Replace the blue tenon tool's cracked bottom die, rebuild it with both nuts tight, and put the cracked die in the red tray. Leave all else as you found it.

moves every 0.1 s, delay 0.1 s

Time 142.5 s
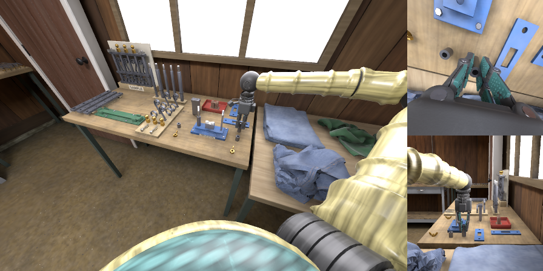C542 R551609394500600500532500595017e648535326 E479542

R499452500e499489495
R498448500e497483495
R496449499e494480496
R487452498
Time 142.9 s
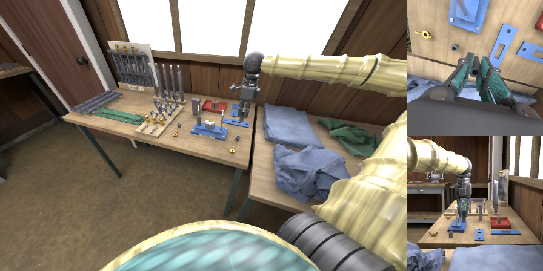C542 R551589394500600500532500595017e648531323 E479542

R477458496
R465466494
R458474493e471469512
R456481493e470473513
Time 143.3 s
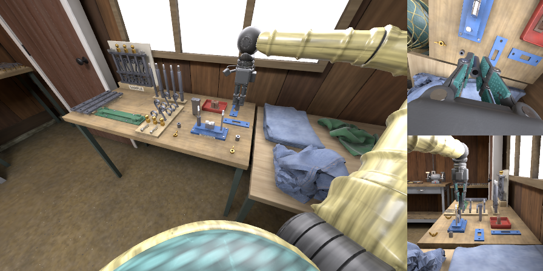C542 R540572392501600500532500595017e641518325 E479542

R460487493e473477511
R472497494
R485506497
R495510499
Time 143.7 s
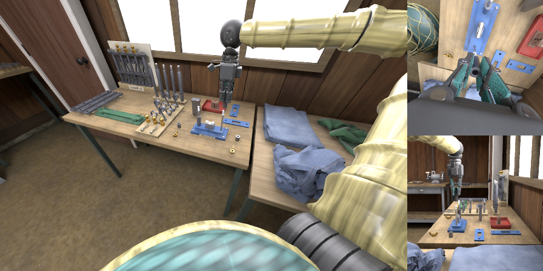C542 R526569390501600500532500595017e630508330 E479542

R499508500
R500504499
hold
hold
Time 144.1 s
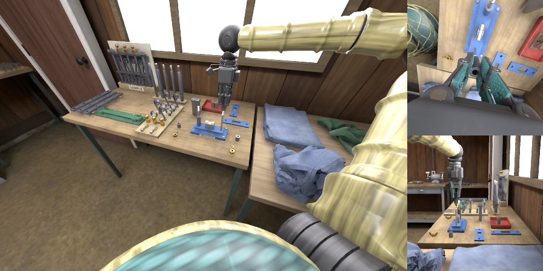C542 R525572390500600500532500595017e629508330 E479542

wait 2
R499500500
R499501501
R499504501
R500508500
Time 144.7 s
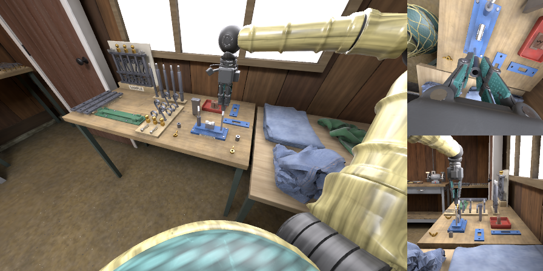C542 R525572390500600500532500595017e629508331 E479542

R500514499
R500525499
R500543499e503516509
R501552500e503519511
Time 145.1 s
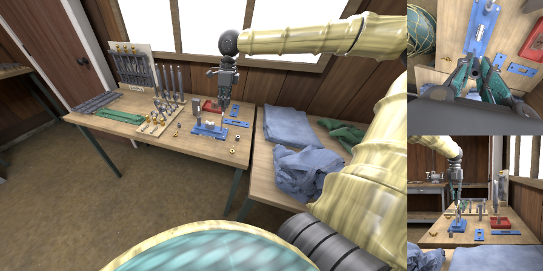C542 R525576390500600500532499595017e629509332 E479542

R500546500e501515510
R499540499e499512509
R499531500
R500521500
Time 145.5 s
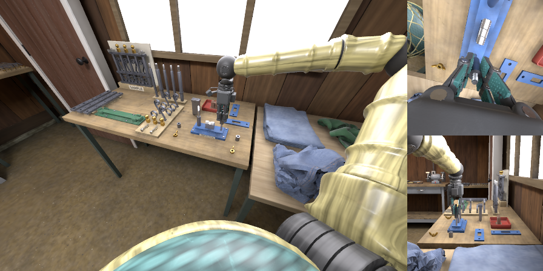C542 R525597390501600500532500595017e629516336 E479542

R500512499
R499508499
hold
hold
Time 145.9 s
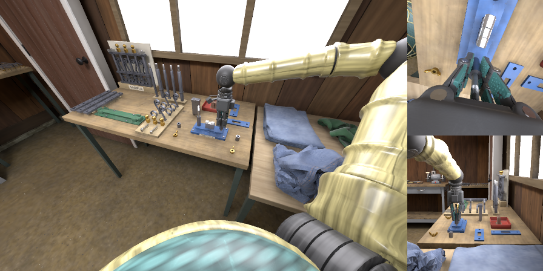C542 R525604390500600500532500595017e629518337 E479542

hold
R500499500
R500501500
R500503500
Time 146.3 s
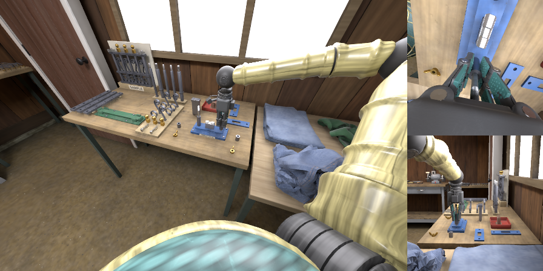C542 R525604390500600500532500595017e629518337 E479542

R499504499
R499503499
R499503500
R500503500
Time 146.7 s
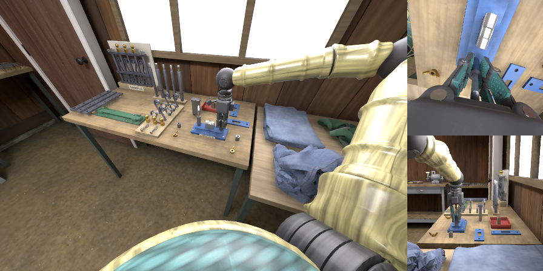C542 R525606390500600500532500595017e628518338 E479542

R500499500
hold
hold
hold
hold
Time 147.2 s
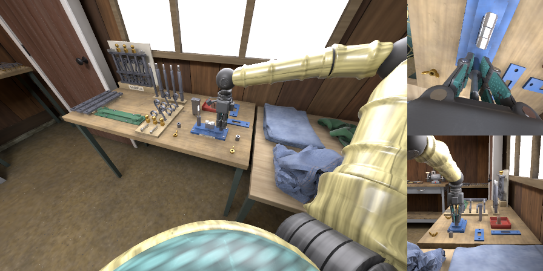C542 R525606390500600500532500595017e628518338 E479542

hold
R499500499500500500521
hold
hold
hold
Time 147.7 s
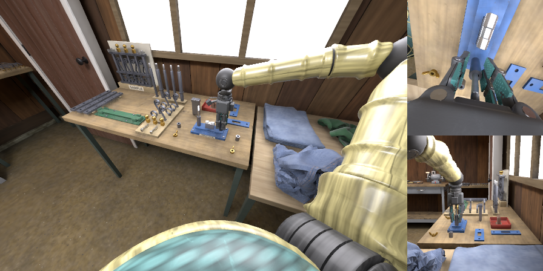C542 R525606390500600500532500595038e628518338 E479542

R500499500
R500490500
R500478500
R500464500
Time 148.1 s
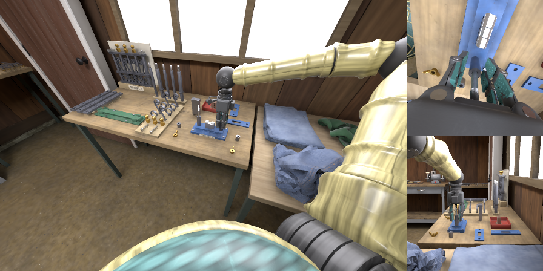C542 R525603390500600500532500595038e628517337 E479542

R500453500e503488489
R506451507e505492490
R516457517e507495490
R526472526e509502493
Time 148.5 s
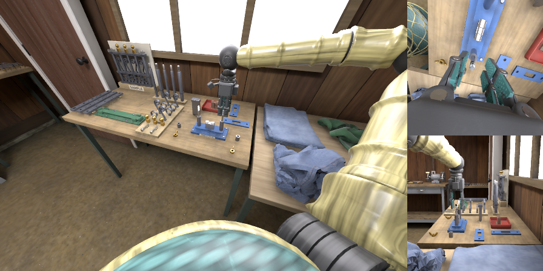C542 R527584392500600500532500595038e630513333 E479542

R535486535500500500527e511509495
R502501501500500500500 B500500500
R502501503500500500503
hold
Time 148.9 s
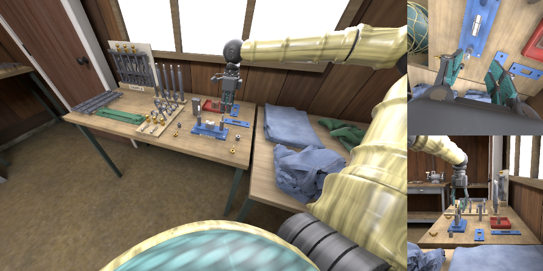C542 R529583393499600498532502595067e631514331 E479542

hold
R499501500
R500502502
R500498501501501500500
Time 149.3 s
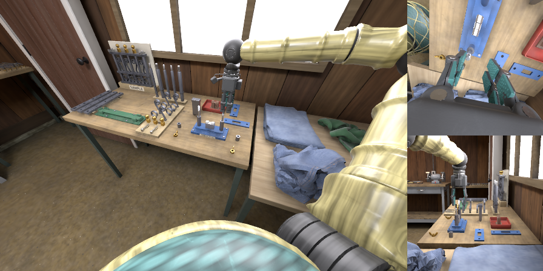C542 R529582393499600498531502595047e631513332 E479542

R500491500
R499486500502501499500
R499487499502501499522
R503493503
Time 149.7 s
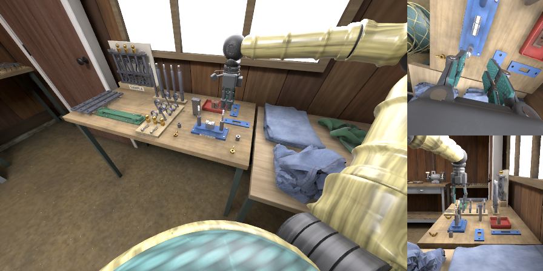C542 R529578393500600500532500595046e631512331 E479542

R511501511
R521508521e508513501
R528512528e510518502
R532515532e510517502
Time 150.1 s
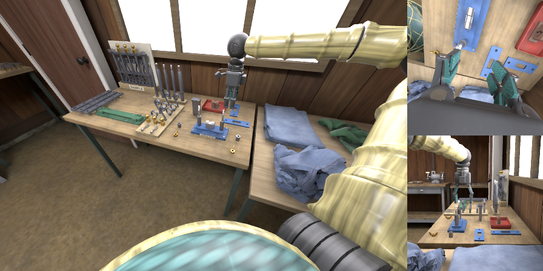C542 R536579400500600500533500594068e633513330 E479542

R532517533e508515502
R527525528e506516504
R521534522e505516505
R514541515e504516506
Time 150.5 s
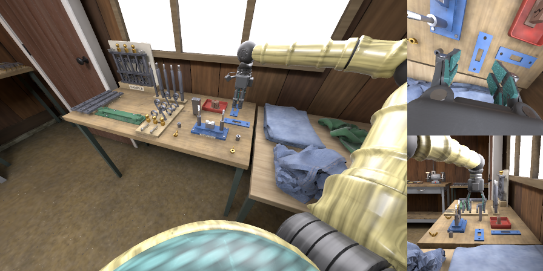C542 R548588413500600500533501594068e637521331 E479542

R507546507e502515507
R501544502e501513507
R500538500e500511506
R499527499e500508504
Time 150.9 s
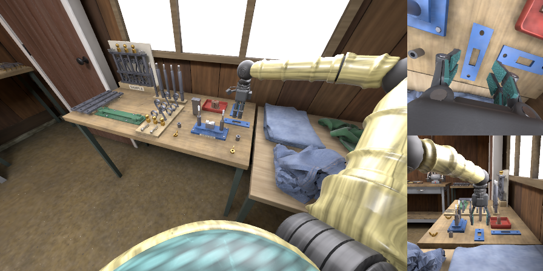C542 R551607416500600500533500594068e637527335 E479542

R499516499
R499507499
hold
hold
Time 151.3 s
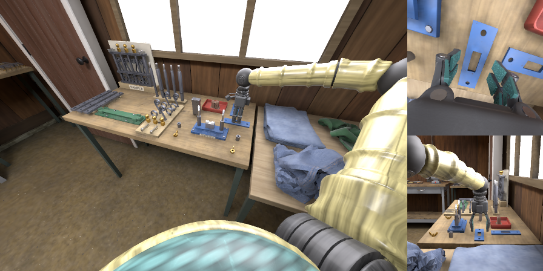C542 R551614416500600500533500594068e637529336 E479542

R500501499
R500508499
R499514499
R499515499
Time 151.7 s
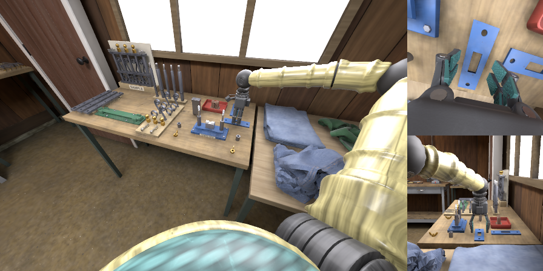C542 R551616416500600500533500594068e637530336 E479542

R500510499
R500504499
hold
hold
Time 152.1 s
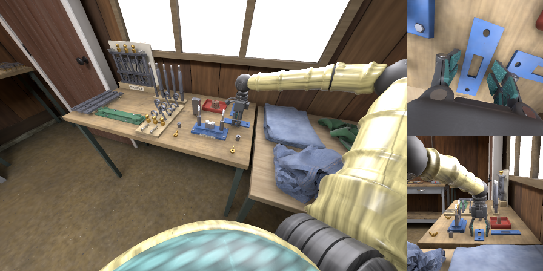C542 R551620416500600500533500594068e637531337 E479542

R500500500500500500468
hold
hold
hold
hold
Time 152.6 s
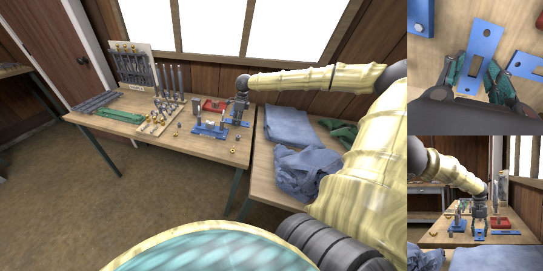C542 R552620416500600500533500594049e637531337 E479542

hold
R499493499
R499481499e502498497
R499464500e503493494
R499450500e502488492
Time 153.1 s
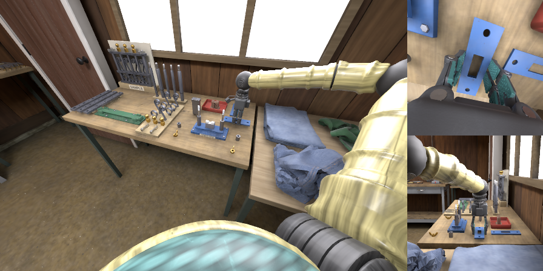C542 R551615415500600500533500594049e637531336 E479542

R497444499
R495444498
R487448494
R475455488e488479499
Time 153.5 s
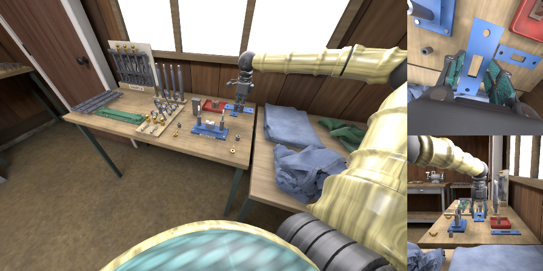C542 R550593415500600500533500594049e637524333 E479542

R464465482e484480503
R456477478e479479506
R452485476e476478507
R452488476e474478508
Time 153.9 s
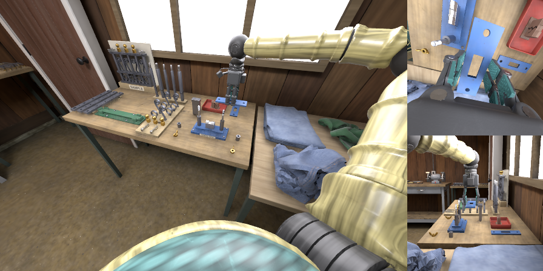C542 R534580407500600500533500594049e631515333 E479542

R453488477e474479507
R454489477e473480507
R461494481e477485506
R474503487
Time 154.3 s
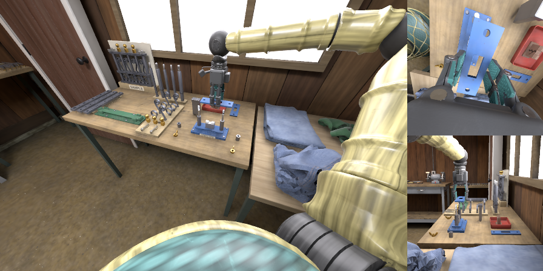C542 R515576397501600500533500594049e619505337 E479542

R487508493
R496508498
R499505500
R500502500
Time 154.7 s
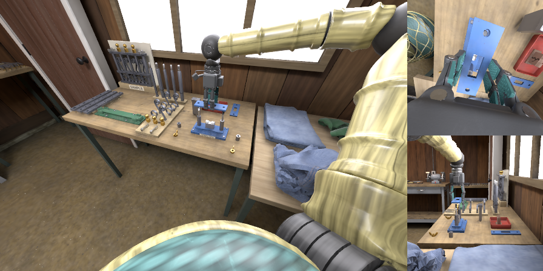C542 R510579395500600500533500594049e614503339 E479542

hold
R500498499
hold
hold
R500500499
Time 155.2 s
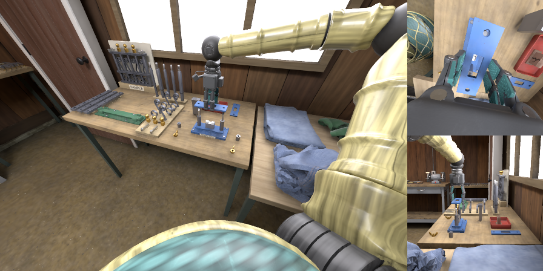C542 R510580395500600500533500594049e614504339 E479542

R500501499
R500503499
R499503500
R499503500
